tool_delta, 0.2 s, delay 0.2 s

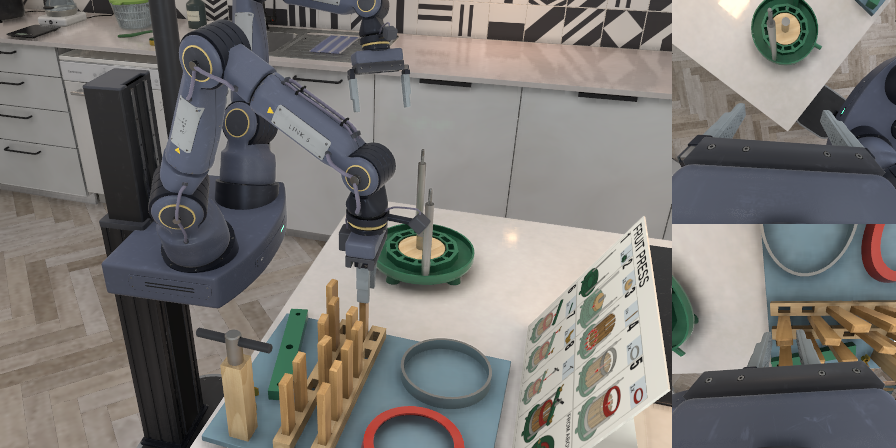R 44 657 947, 0 100 0, -26 0 -96, 35. L 99 514 1474, 10 91 -39, -97 -1 -26, 110. Base. Camera 789, -1 49 87, 100 1 0

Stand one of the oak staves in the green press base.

R500500499500500500465 B500500500
